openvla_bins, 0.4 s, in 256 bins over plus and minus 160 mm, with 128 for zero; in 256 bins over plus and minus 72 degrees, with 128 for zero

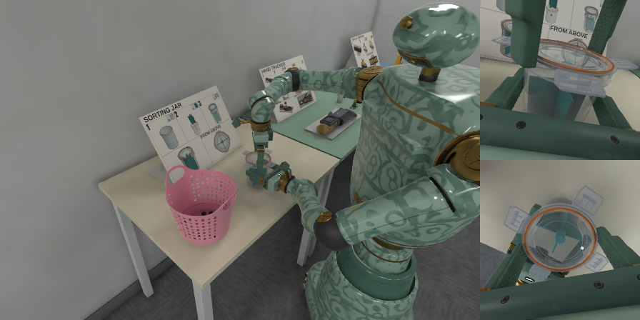R 69 -11 1028, -1 83 56, -4 -56 83, 96. L 66 29 1058, -73 -39 56, 68 -41 60, 86. Base. Camera 1483, 1 -82 -57

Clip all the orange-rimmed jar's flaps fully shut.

128 128 128 128 128 128 255 128 128 128 128 128 128 178 128 128 128
